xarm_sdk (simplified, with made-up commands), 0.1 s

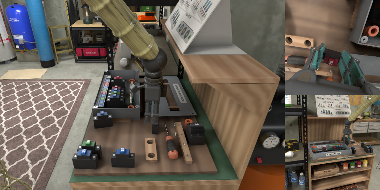R 799 -268 80, 0 0 -100, 53 85 0, 52. Camera 471 -845 558, 38 77 -50, 90 -44 1
arm.set_servo_cartesian([799.0, -268.0, 80.3, 180.0, -0.2, 148.3])
arm.set_gripper_position(398)

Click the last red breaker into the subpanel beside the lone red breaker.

arm.set_servo_cartesian([799.0, -268.2, 80.3, 180.1, 0.2, 148.3])
arm.set_gripper_position(231)
